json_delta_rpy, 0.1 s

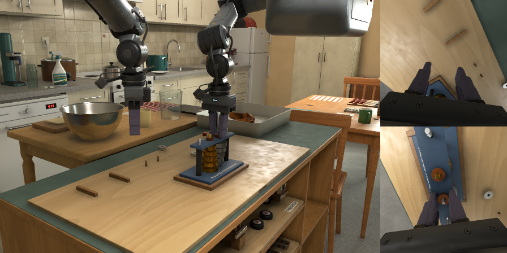R 285 -29 139, 0 0 -100, 100 -1 0, 23. L 429 191 178, 0 0 -100, 70 -72 0, 48. Base. Camera -235 882 425, 55 -80 -25, -82 -57 1

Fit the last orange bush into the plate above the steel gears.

{"right": {"grip": 0.34}}
